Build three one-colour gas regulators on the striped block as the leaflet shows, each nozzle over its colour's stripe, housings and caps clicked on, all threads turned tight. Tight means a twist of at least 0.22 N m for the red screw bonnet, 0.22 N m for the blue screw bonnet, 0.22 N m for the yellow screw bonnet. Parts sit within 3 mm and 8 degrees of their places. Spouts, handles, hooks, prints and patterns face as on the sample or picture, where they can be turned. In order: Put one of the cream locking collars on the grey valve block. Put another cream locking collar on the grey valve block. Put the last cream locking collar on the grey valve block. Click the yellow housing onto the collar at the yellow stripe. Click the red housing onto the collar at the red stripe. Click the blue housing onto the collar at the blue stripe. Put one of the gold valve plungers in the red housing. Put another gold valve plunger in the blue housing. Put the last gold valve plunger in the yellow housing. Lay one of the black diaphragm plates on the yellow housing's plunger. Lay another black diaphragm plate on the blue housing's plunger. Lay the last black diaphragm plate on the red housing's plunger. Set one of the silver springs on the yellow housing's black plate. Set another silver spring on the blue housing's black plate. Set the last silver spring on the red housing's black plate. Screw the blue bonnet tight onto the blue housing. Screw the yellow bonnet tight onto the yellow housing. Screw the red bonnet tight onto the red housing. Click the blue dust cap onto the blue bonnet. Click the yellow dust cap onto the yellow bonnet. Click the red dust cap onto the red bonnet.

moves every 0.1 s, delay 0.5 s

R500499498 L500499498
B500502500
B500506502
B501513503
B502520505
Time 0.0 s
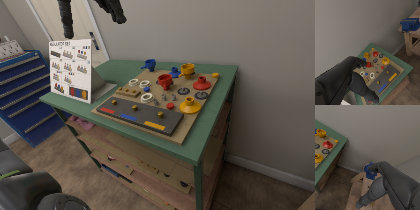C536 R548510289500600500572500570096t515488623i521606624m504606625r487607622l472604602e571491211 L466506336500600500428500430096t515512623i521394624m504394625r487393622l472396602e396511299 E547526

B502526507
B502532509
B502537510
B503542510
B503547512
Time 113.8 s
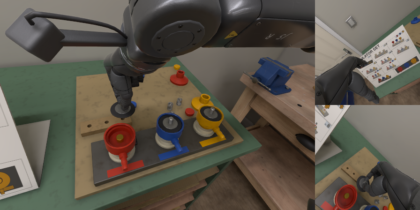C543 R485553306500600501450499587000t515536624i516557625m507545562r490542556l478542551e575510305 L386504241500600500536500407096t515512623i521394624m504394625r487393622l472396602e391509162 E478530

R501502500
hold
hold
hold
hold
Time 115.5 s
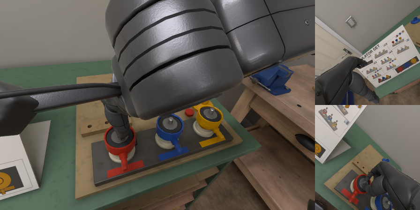C543 R485560295500600500451500587000t515536624i516557625m507545562r490542556l478542551e571507304 L386504241500600500536500407096t515512623i521394624m504394625r487393622l472396602e391509163 E478530

Rt500498500i500502500
Rt500498500i500502500
R501497499t500501500i500499500
R501488499t500495500i499505500m500500502r500499502l500499501
R503479501t500492500i499509500m500499507r500497503l501498505
R510480511500499500500m500499505r500499506l500499504
R518488522500498500500t500495500m499499507r500499504l501498504
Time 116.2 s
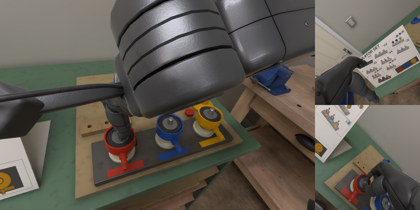C543 R485560295500600499448500585003t515534624i516559625m507545562r490542556l478542551e572507304 L386504241500600500536500407096t515512623i521394624m504394625r487393622l472396602e391509163 E478530

R527499534500497500500m499500505r500500503l500499504e536521500
R532506541m500500505r500500502l501499504e541527499
R533509543500498500500m500500502r500500502e540530498
R533510542501497500500m500500502r500500502e537531496
R533510542501497500500r500500502l500500501e534528493
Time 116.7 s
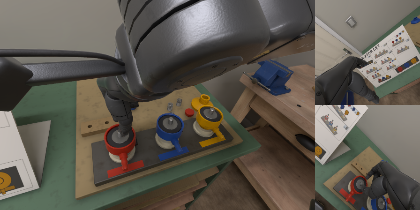C543 R487554296500600500448500585013t515527624i515567625m507544568r490540559l478540554e575507303 L386504241500600500536500407096t515512623i521394624m504394625r487393622l472396602e392510163 E478530

R533512542501498500500r500500502
R531517540500498500500
R528523535500497500500
R519525523
R510524511501498500500
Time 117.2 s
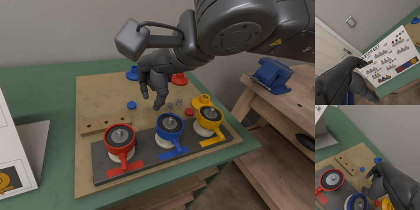C543 R501556316500600500444500583016t515525624i515569625m506543573r490540564l479539559e594520302 L386504241500600500536500407096t515512623i521394624m504394625r487393622l472396602e391509162 E478530

R502517503
R500510500
hold
R501501499
hold
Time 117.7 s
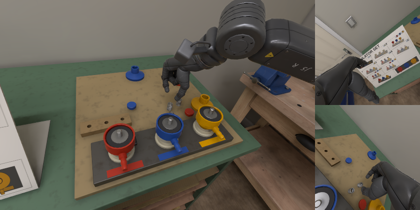C543 R516566335500600499440500580016t515525624i515569625m506543574r490540566l479539559e606534299 L386504241500600500536500407096t515512623i521394624m504394625r487393622l472396602e391509162 E478530

hold
hold
R500504499
R500510499t500502500i500497500
R500513499t500504500i500495500
R500511499i500495500
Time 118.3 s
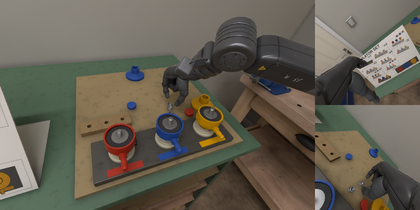C543 R516572336500600500439500580016t515525624i515569625m506543574r490540566l479539559e607536299 L386504241500600500536500407096t515512623i521394624m504394625r487393622l472396602e391509162 E478530

R501507499t500504500i500495500
Rt500503500i500494500
Rt500503500i500494500
Rt500503500i501494500
Rt500501500i500497499
Rt501506498i501494497m500500498r500500499l500500499
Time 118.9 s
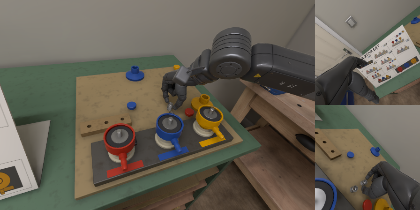C543 R516577336500600500439500580011t515528624i515565626m506543574r490540566l479539559e608538299 L386504241500600500536500407096t515512623i521394624m504394625r487393622l472396602e391509162 E478530

Rt501508498i501493497m500500497r500500497l501500497
Rt501509498i501492498
Rm500500497r500500497
R500496499m500500497r500500497l501501497
R500490499t501508498m500500497e499494499
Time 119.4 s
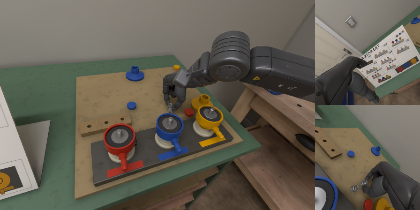C543 R516577336500600500439500580006t515530625i516559626m506544574r490540566l479539559e608538299 L386504241500600500536500407096t515512623i521394624m504394625r487393622l472396602e391509162 E478530

R501482499m500500497r500500497e500491498
R504474497t501509498i501491497m500500497r500501497l500500498e500491497
R509468491m500500497l500500498e505492493
R518466483500501500500e511494487
R525466476m500500497r500501498l500501498
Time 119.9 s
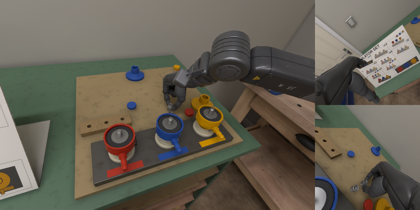C543 R516577336500600500439500580005t515531624i516559626m506544570r490540562l479539556e608538299 L386504241500600500536500407096t515512623i521394624m504394625r487393622l472396602e391509162 E478530

R530469471
R531473470
R531477471i501492497m500501499r499501499l500501499
R527483475
R520492481
